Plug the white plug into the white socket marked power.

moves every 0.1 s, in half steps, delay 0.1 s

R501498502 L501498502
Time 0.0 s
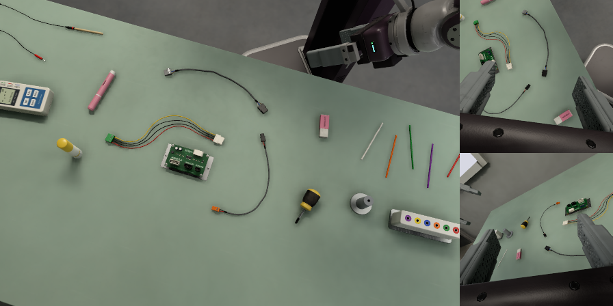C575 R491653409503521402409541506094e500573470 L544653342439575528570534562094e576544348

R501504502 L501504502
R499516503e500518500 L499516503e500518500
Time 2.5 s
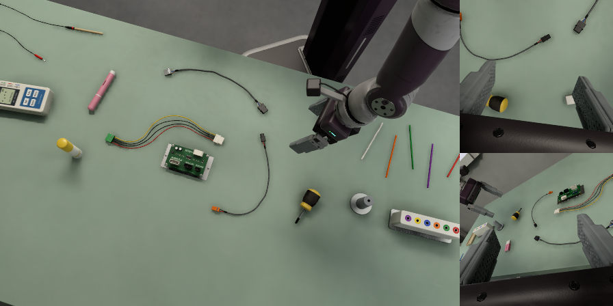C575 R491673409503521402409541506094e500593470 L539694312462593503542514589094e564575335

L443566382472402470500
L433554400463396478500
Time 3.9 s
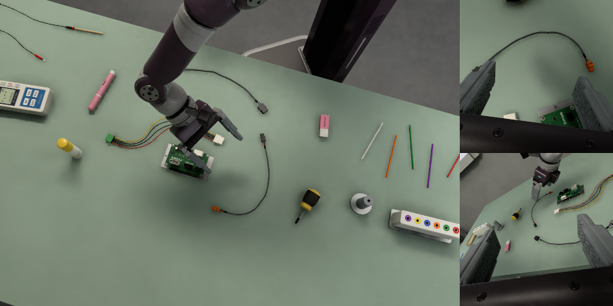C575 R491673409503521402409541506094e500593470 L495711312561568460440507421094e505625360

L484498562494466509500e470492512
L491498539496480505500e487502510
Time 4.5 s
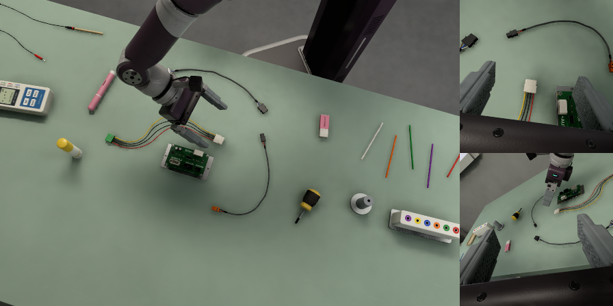C575 R491673409503521402409541506094e501593470 L492710324565569469458500409094e501624362

L501498502500498500493
L501504502
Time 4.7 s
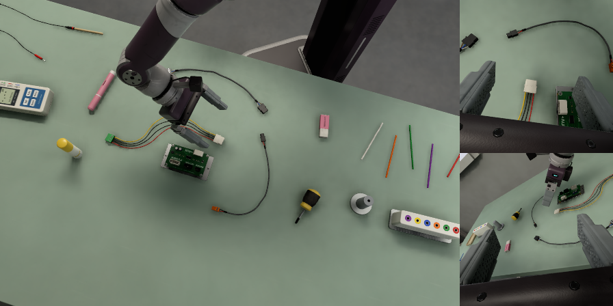C575 R491673409503521402409541506094e501593470 L492710323565569470458500409094e501624362

L503512501500500500481
L503524501
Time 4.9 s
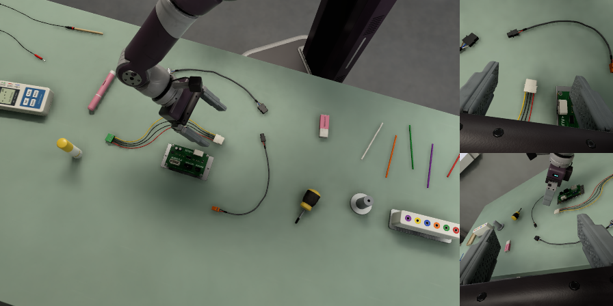C575 R491673409503521402409541506094e501593470 L492711324566569470459500409072e500626362

L501534502500500500481
L501538502
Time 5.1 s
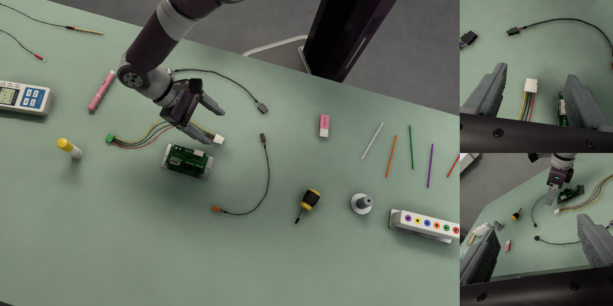C575 R491673409503521402409541506094e501593470 L492715324566569470459500409054e500630362

L503538501500502500493
L503530501
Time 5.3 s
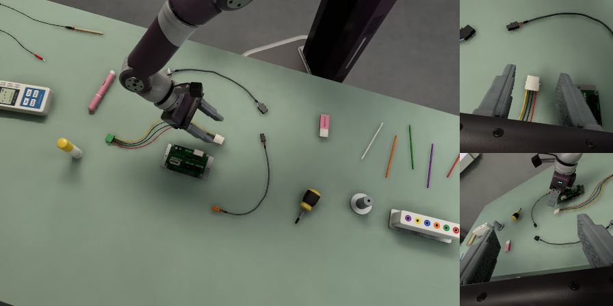C575 R491673409503521402409541506094e501593470 L492718324566569471459500409050e500632362

L501520502
L501508502
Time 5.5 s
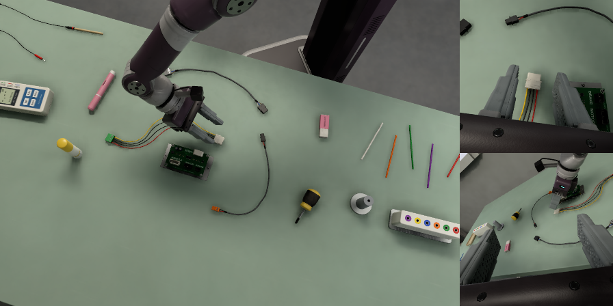C575 R491673409503521402409541506094e501593470 L492722323566569470458500409043e500636362

hold
hold
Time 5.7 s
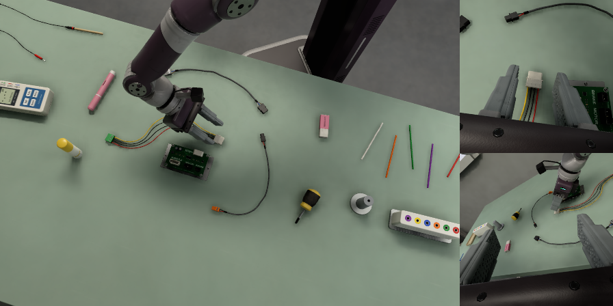C575 R491673409503521402409541506094e501593470 L492723324566569470458500409043e500637362

hold
hold
L503496501
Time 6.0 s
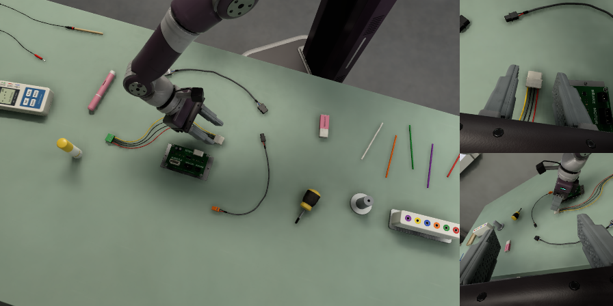C575 R491673409503521402409541506094e501593470 L492723324566569470458500409043e500637362

hold
L502496503
